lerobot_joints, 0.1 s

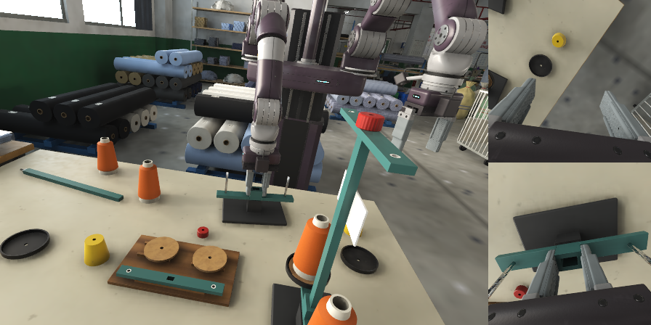R joints -16 66 28 54 0 32 -2, 518 -56 77, 0 0 -100, -31 95 0, 33. L joints 12 41 14 82 0 43 17, 518 290 281, 0 0 -100, -48 88 0, 94. Torso joints 832. Base. Camera 1172 37 460, -89 -19 -42, -25 96 10
{"right_j1.pos": -16.1, "right_j2.pos": 66.4, "right_j3.pos": 27.8, "right_j4.pos": 53.7, "right_j5.pos": 0.3, "right_j6.pos": 32.1, "right_j7.pos": -2.3, "right_grip.pos": 36, "left_j1.pos": 12.4, "left_j2.pos": 41.1, "left_j3.pos": 13.5, "left_j4.pos": 81.8, "left_j5.pos": -0.2, "left_j6.pos": 43.5, "left_j7.pos": 16.6, "left_grip.pos": 100, "t1.pos": 831.9, "forward.pos": 0.0, "left.pos": 0.0, "turn_left.pos": 0.0}

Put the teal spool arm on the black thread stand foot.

{"right_j1.pos": -16.1, "right_j2.pos": 66.5, "right_j3.pos": 27.8, "right_j4.pos": 53.6, "right_j5.pos": 0.2, "right_j6.pos": 32.0, "right_j7.pos": -2.3, "right_grip.pos": 52, "left_j1.pos": 12.4, "left_j2.pos": 41.1, "left_j3.pos": 13.5, "left_j4.pos": 81.8, "left_j5.pos": -0.2, "left_j6.pos": 43.5, "left_j7.pos": 16.6, "left_grip.pos": 100, "t1.pos": 831.9, "forward.pos": 0.0, "left.pos": 0.0, "turn_left.pos": 0.0}
